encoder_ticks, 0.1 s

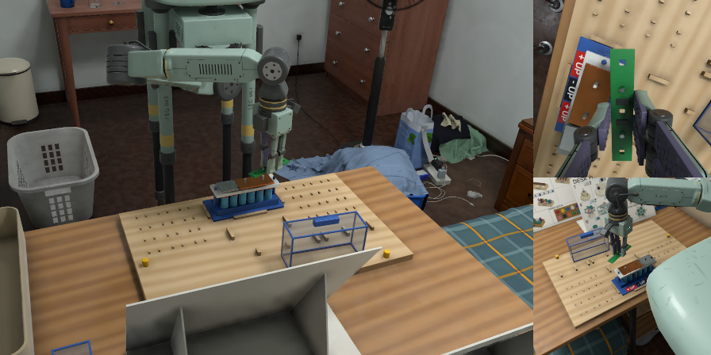R joints 61 110 -73 118 -65 95 -52, 618 20 167, 0 0 -100, 92 40 0, 21. Torso joints 595. Base. Camera 1686 -408 833, -79 31 -53, 34 94 4
2746,3295,1223,3391,1314,3129,1452,21,595,0,0,2048

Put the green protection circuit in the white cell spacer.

2832,3295,1222,3448,1319,3106,1569,13,595,0,0,2048
